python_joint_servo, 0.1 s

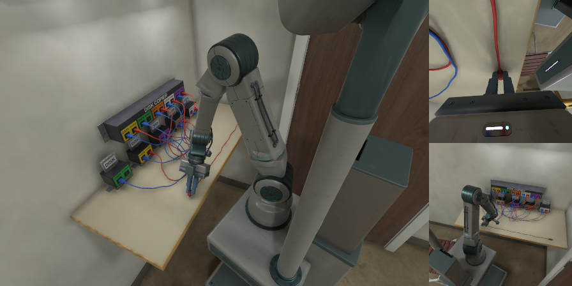R joints -20 17 -19 143 54 44 -151, 337 120 21, -13 48 -87, -97 -25 0, 11. Torso joints 471. Base. Camera -93 442 676, 52 -58 -62, -77 -64 -4
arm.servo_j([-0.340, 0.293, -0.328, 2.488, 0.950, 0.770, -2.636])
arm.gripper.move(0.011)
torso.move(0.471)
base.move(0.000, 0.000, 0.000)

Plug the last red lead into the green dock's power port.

arm.servo_j([-0.370, 0.221, -0.338, 2.489, 0.945, 0.761, -2.489])
arm.gripper.move(0.000)
